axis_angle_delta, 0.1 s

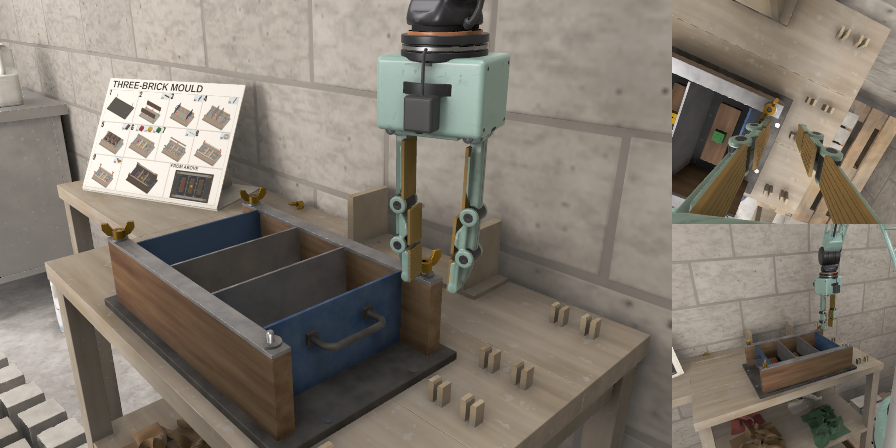R 709 -252 153, 1 0 -100, 18 -98 0, 47. Base. Camera 164 -610 448, 68 65 -35, 69 -73 -2

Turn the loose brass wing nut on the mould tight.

position: 1.5 2.2 -0.1; rotation: -0.01 0.11 0.99 4.0; gripper: 4.8
base: 0.0 0.0 0.0
